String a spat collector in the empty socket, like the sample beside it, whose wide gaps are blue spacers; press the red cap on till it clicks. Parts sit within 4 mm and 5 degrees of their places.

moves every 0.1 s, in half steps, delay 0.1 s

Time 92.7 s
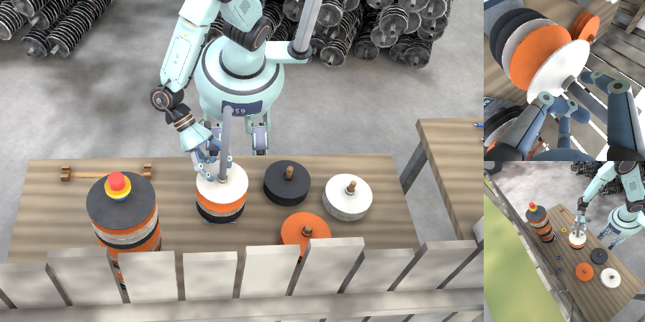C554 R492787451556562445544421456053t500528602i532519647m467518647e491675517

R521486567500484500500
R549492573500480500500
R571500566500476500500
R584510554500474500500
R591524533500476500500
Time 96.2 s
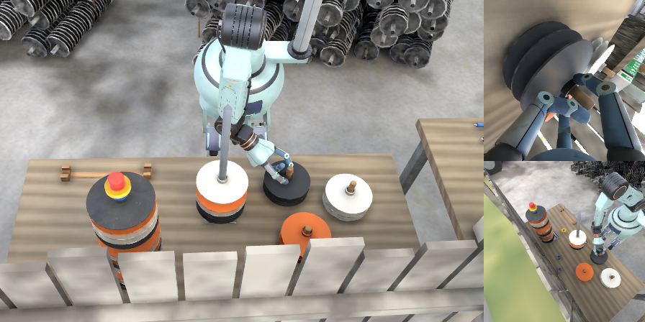C554 R548819469572561467556421475035t500528602i523511649m480511649e507694492

R500446500
R500426502
R498416500
R499408498
R497404493
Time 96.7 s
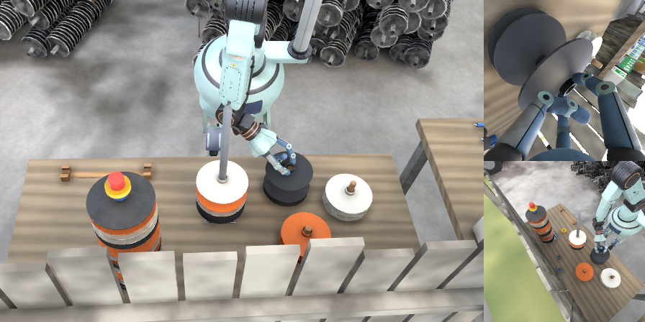C554 R548804469571562467556421474034t500528602i523510649m480508649e509680505

R493402486500502500500
R489400477
R488398473
R486400470500500498500
R485402468
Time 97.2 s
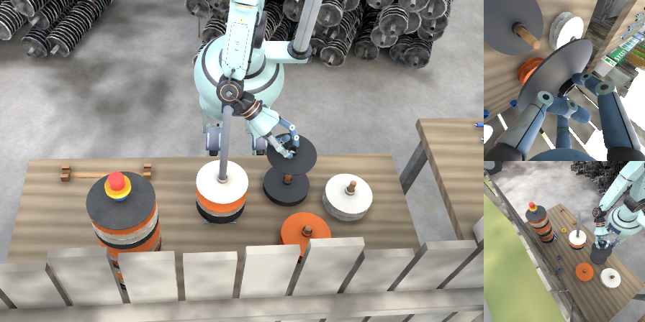C554 R545777464570562466556422474034t500528602i522509649m480507649e512664531

R483402465
R483402465500502500500
R483400467
R482400471500504498500
R480402471
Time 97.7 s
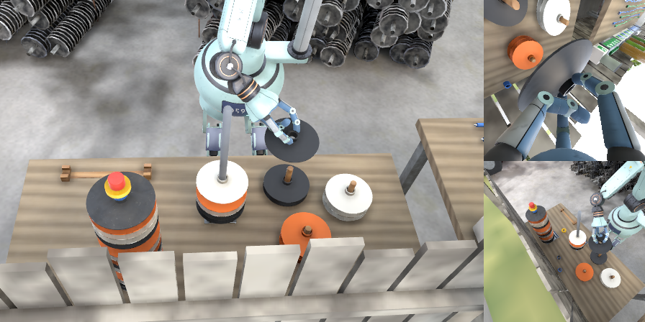C554 R540749455570562465556422473034t500528602i522509649m480507649e515660546

R478402472498504500500
R475402476498506500500
R468404478500508498500
R460406478500508498500
R449412480500510500500
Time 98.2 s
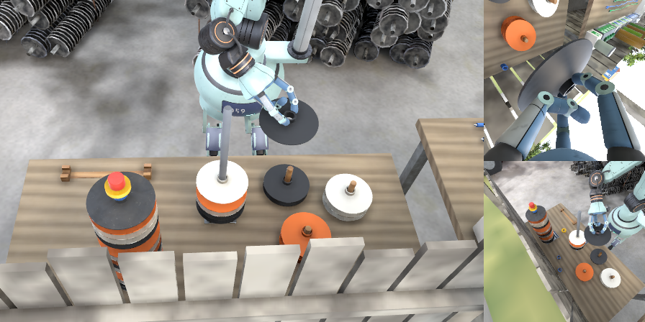C554 R533722449568562461554422470033t500528602i522509649m480507649e516659552

R438420486500514500500
R424440493498518500500
R408462497498520500500
R402492500500520500500
R405514503500518500500
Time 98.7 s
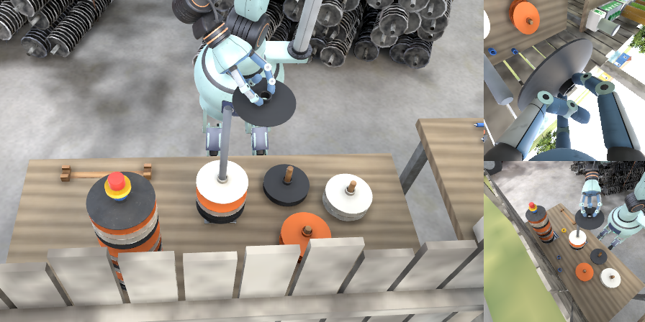C554 R514703445562562452549421462034t500528602i522509649m480507649e517659552

R427520504500514500500
R452518501500510500500
R475512500500506500500
R487506501500504500500
hold
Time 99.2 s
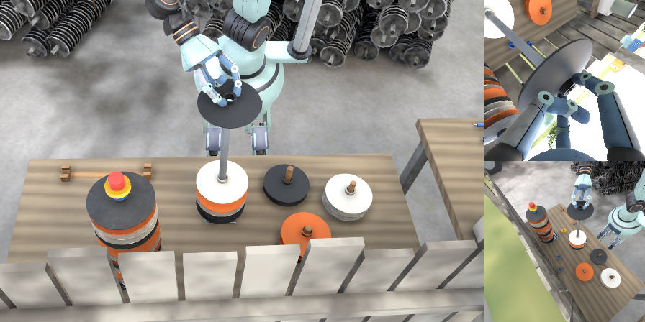C554 R496707446556562445544421457034t500528602i522509649m480507649e515659548

hold
hold
hold
R500514500
R500526498
R500530498
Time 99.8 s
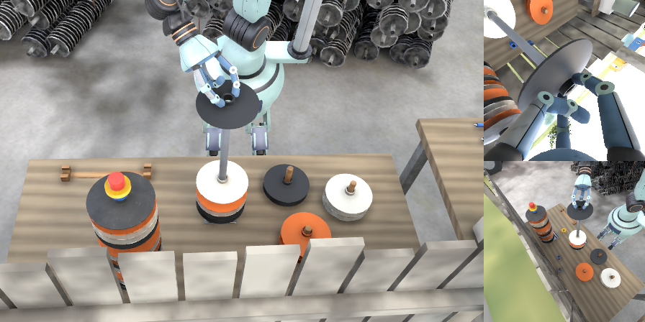C554 R496708446556562444544421456034t500528602i522509649m480507649e515659548

R500534500
R500552502
R500572502
R500590502
R500602502
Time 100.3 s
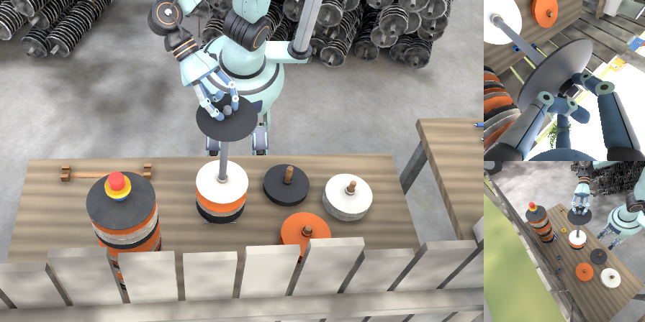C554 R496721446556562444544421457033t500528602i522509649m480507649e513660546

R500606500
R500606500500502502500
R500604500
R500604500
R498606500
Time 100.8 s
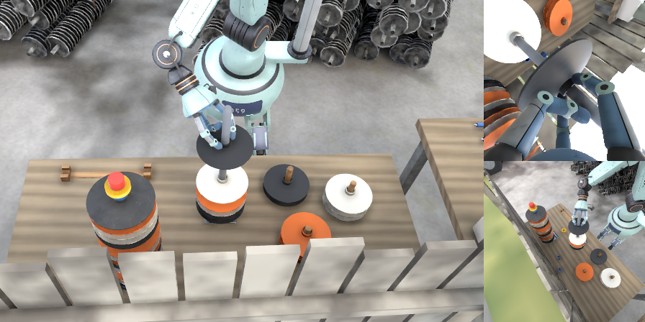C554 R496750446555562444544421457034t500528602i522509649m479507649e507663537

R498606500
R500600502
R501592502
R500564500
R500540500
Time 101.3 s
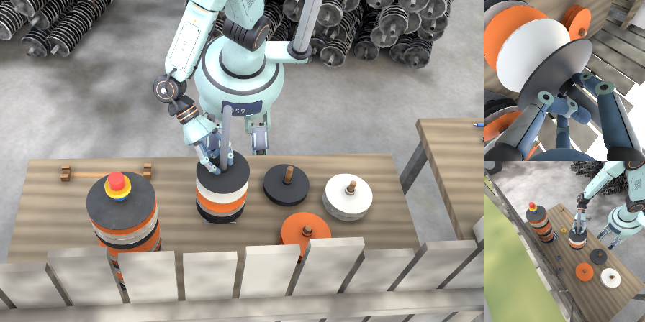C554 R496778446556562444544421457034t500528602i522509649m479507649e496671521

R500518500
hold
hold
Ri509505500m492505500
Ri508504499m493504499
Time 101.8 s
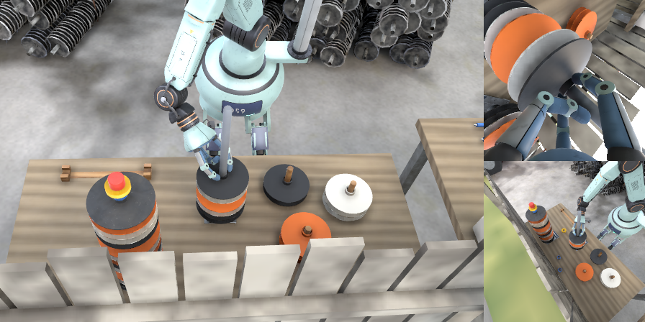C554 R496783446555562444544421457034t500528602i522509649m479508649e494673518

Ri507504499
Ri508506499m493505499
Ri504505499m493507499
Rm495506499
Ri500502499
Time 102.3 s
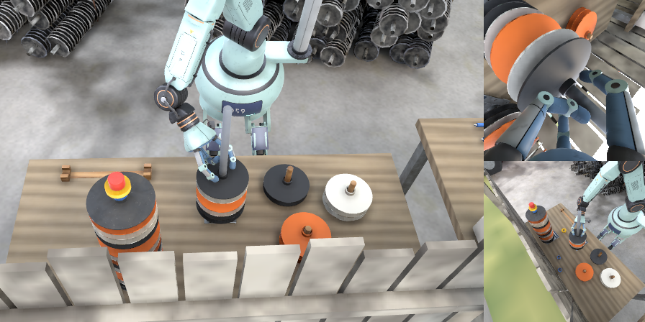C554 R496783446555562444544422456051t500528602i533517648m469516647e494673518

hold
hold
Rm500501500
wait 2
R484492517
R471484534
R476482552
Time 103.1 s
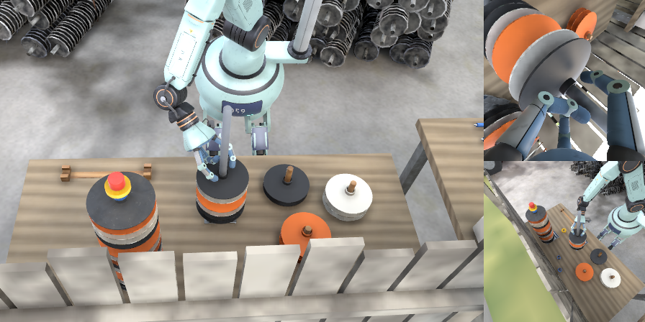C554 R494783448555562445544422456053t500528603i533518647m468519647e494673519

R491484564500502500500
R517484568
R541482561
R568484534
R591486507500500498500
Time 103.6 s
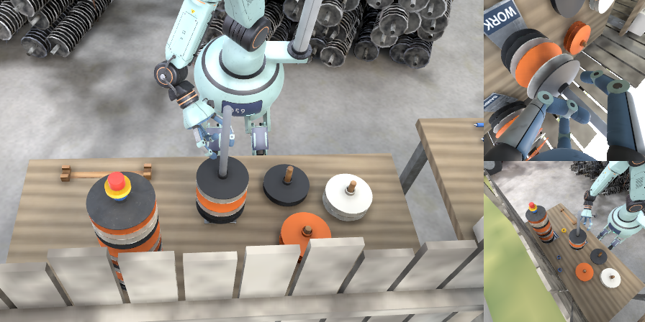C554 R495778464554562443544422456053t500528602i533518647m468519647e498667529

R599490480500502498500
R599496461500504500500
R596504448500504500500
R592510439500506500500
R587518436500508500500
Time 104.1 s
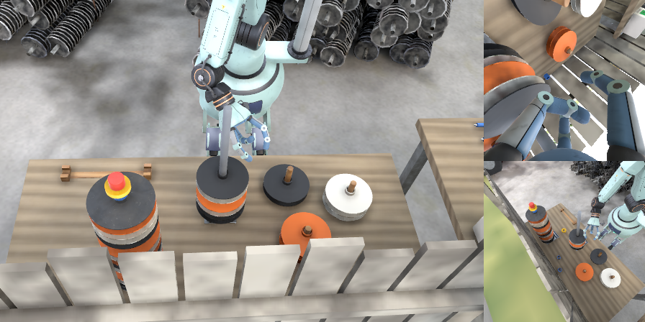C554 R522776457553562442542421455053t500528602i533518647m468519647e510663534

R585524434500508500500
R581532433500510500500
R579542432499512498500
R573556435498514500500
R565566439500516500500
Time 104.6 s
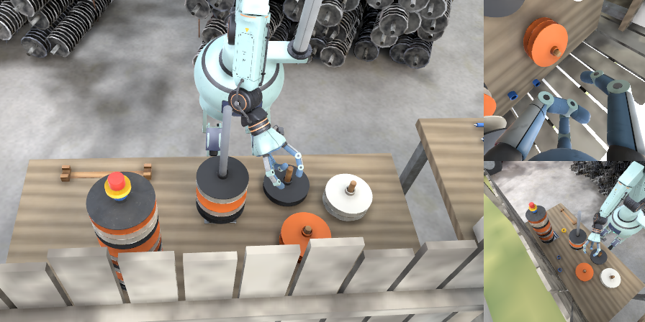C554 R545784440548562438538421451053t500528602i533518647m468519647e516669521

R555580449500518500500
R544592461498520500500
R525596479498520500500
R510592492500518502500
R506568491500512502500
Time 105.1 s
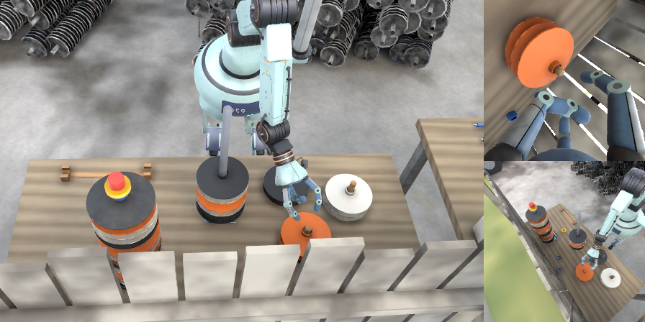C554 R558806428538561431529421446053t500528602i533518647m468519647e526686500

R508544485500508500500
R509528479
R509522479
R508514483
R504508491
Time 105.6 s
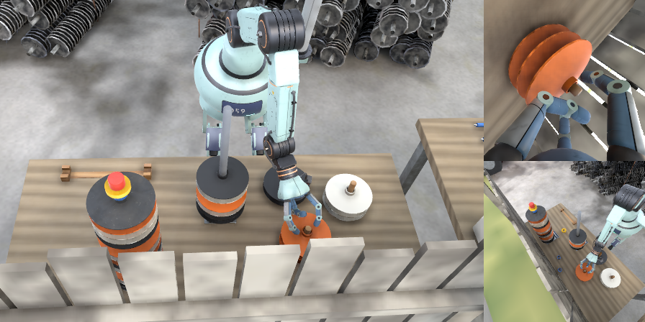C554 R560818424533562429526421444053t500528602i533518647m468519647e531696492

hold
hold
hold
Ri494497502m507496502
Rm506496502
Ri493496501m507496501
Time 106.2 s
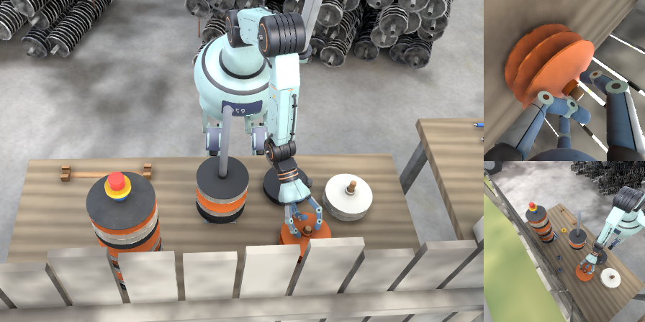C554 R561819422533562429526421444049t500528602i530517648m470517648e532697491

Ri491495499m509495499
Ri490494499m510494499
Ri490494498m510494498
Ri490495498m510495498
Ri488495497m511495497
hold
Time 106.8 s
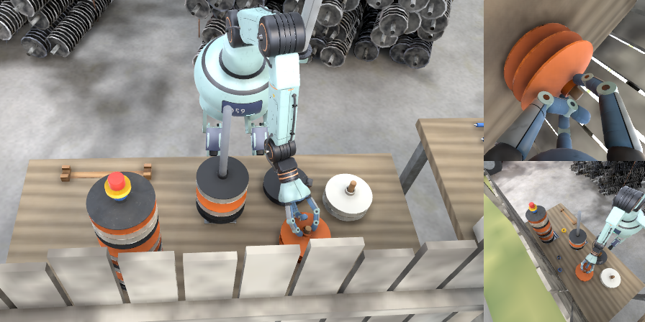C554 R561819422533561429526421444035t500528602i522511649m479511649e531697492

hold
R500474500
R500444500m511496496
R500424500500498500500
R495416503500496500500
R480410506500490500500
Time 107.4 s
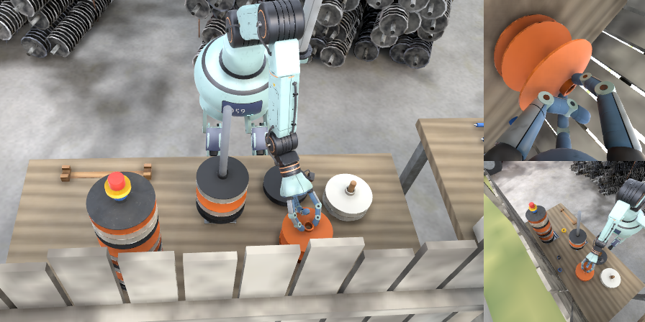C554 R561808422534562429526421444034t500528602i522509649m479508649e530689498

R468404507500484500500
R463400508500482500500
R467402509500484498500
R470406505500486498500
R472406506500486500500
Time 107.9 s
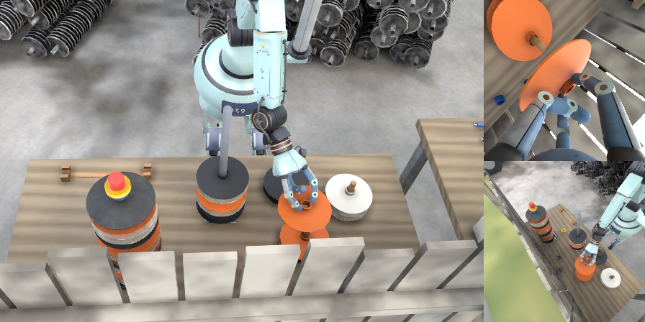C554 R553782425542561433533421448034t500528602i522509649m479508649e520673516

R472404506500488500500
R472402506500488500500
R472398506500488500500
R472398508502490500500
R469400509502492500500
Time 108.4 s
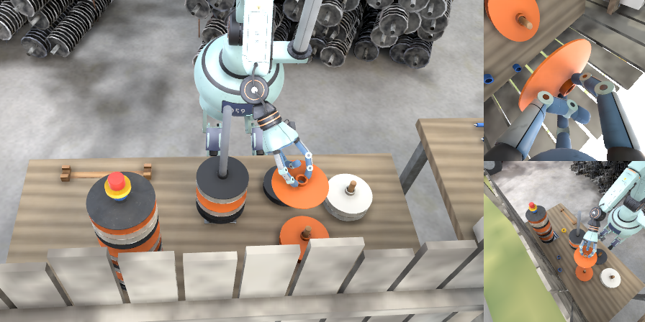C554 R545755426549561438538421453034t500528602i522509649m479508649e515663534

R467402509500492500500
R463402510500492500500
R460402511500494500500
R456402512500494500500
R449406515500494500500
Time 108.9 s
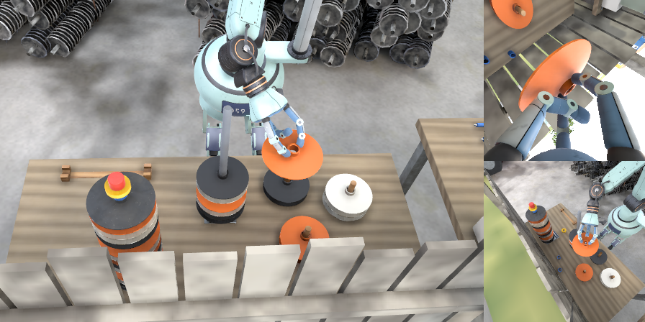C554 R536727429553561442542421455034t500528602i522509649m479508649e515660547

R442416519
R432424525500496498500
R421440531
R412460535
R408488540
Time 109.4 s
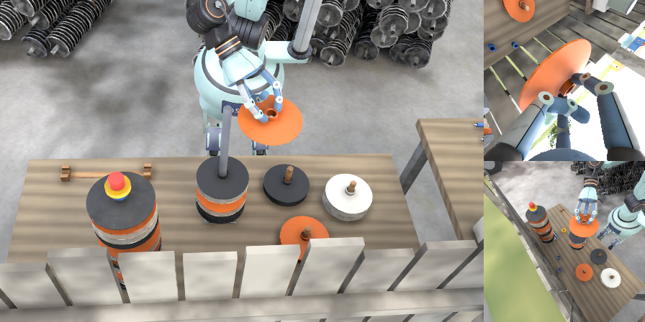C554 R518705436556562444543421456034t500528602i522509649m479508649e516659551

R410510541
R431518531498498500500
R454520520
R473514510
R487506503
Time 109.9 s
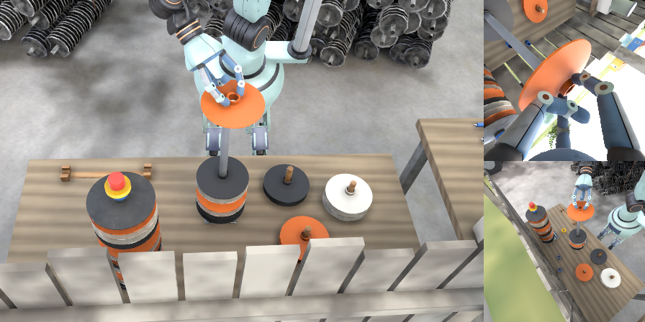C554 R498706446556561444544421457034t500528602i522509649m479508649e515659549

R496504501
hold
R500500500
hold
R500502500
R500512502
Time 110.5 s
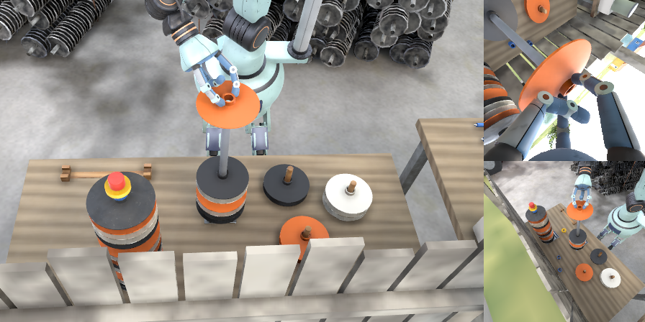C554 R496707446556561444544421457034t500528602i522509649m479508649e515659548

R499522504
R500528502
R498532500
R498544500
R500560500
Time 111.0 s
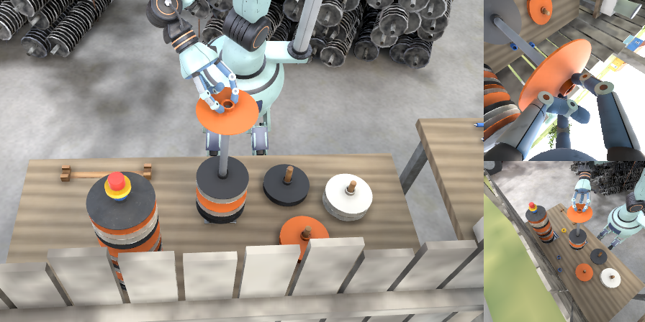C554 R496714447556561444544421457034t500528602i522509649m479508649e514659548

R500582500
R498594500
R498598501
R500600502
R500600500
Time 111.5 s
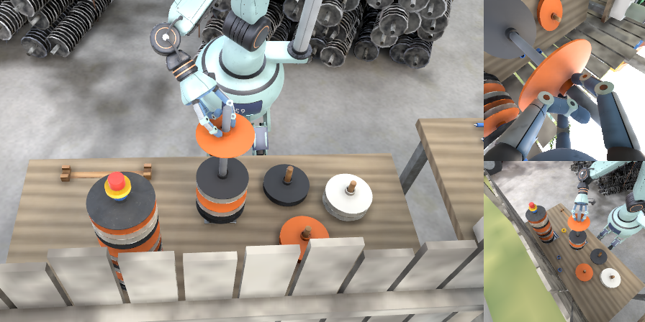C554 R495738447557561445544421457034t500528602i522509649m479508649e510661542

R500600500
R500600500
R500600500
R500594502500502502500
R500582502
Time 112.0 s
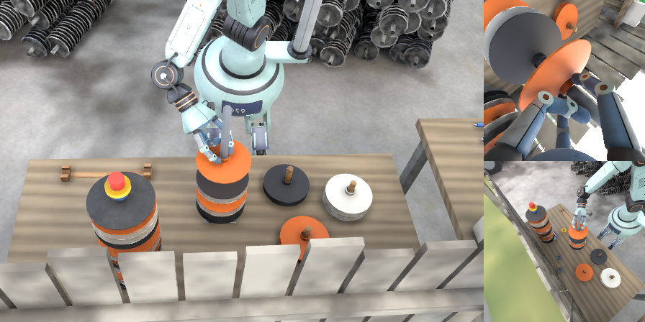C554 R496766446557561445544421457034t500528602i522509649m479508649e501666529

R502558500
R500534500
R500514502
R500504500
hold
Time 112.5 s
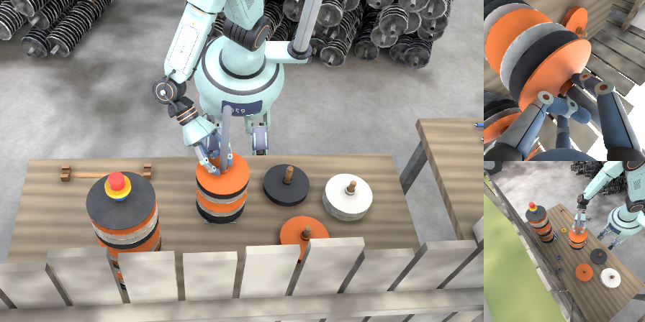C554 R495778447556561444544421457034t500528602i522509649m479508649e496671522

hold
Ri509505500m491505500
Ri508505500m493504500
Ri508505500m493504499
Ri507505499m493505499
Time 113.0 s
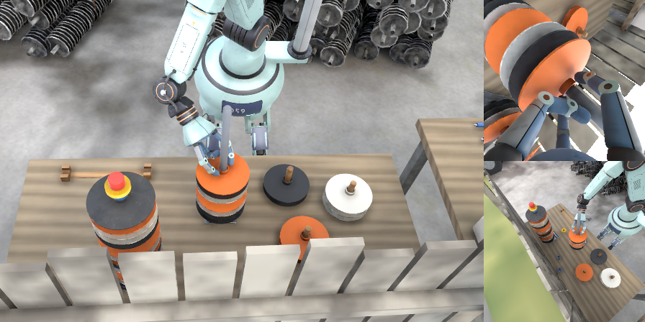C554 R496777447556562444544421457043t500528602i528512649m473511649e496671522

Ri505505498m494506499
Ri502504498
Rm499504499
hold
hold
R481488520i500501500
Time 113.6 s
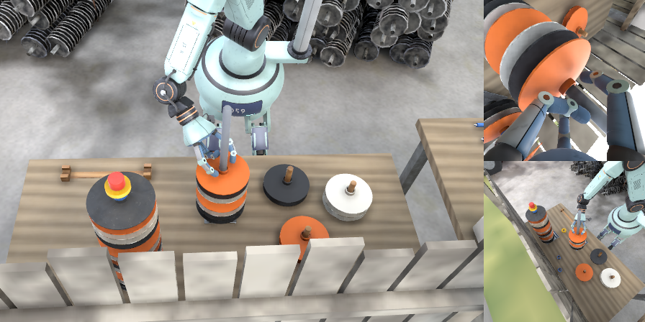C554 R496777447556562444544421457052t500528603i532518647m468518647e496671522

R464478541
R468474556500498500500
R490476561500496500500
R525484561500494500500
R557490554500492500500
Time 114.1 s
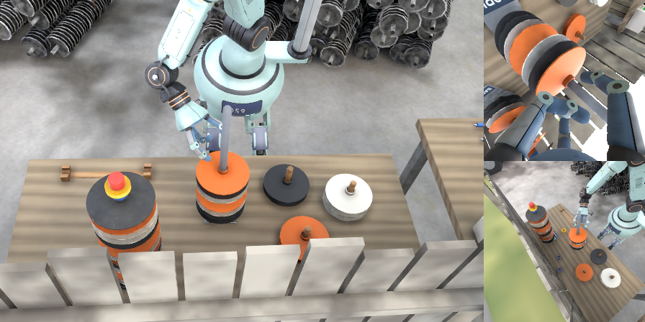C554 R490772458556561445545421458053t500528602i532519647m468519647e497667529

R586500538502490499500
R600508521502490499500
R604514504500490500500
R607518492500492500500
R603522481500494500500
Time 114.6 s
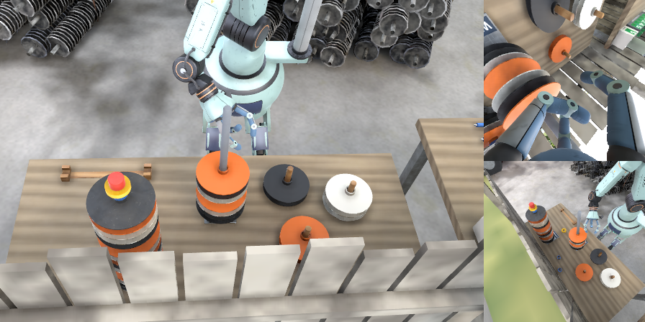C554 R513773466561561450548421461053t500528602i532519647m468519647e507663536

R600526474500494500500
R597530469
R596534467
R597538471500502500500
R598544476
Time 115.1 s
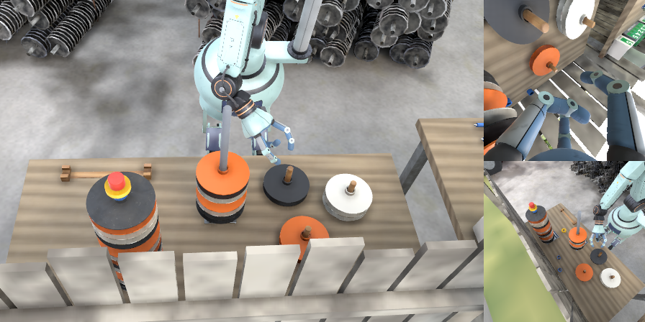C554 R541780459563562452549421463053t500528602i532519647m468519647e512665529

R596548485500504500500
R594550495500508500500
R593556507500510500500
R588558520498510500500
R585560530498510500500
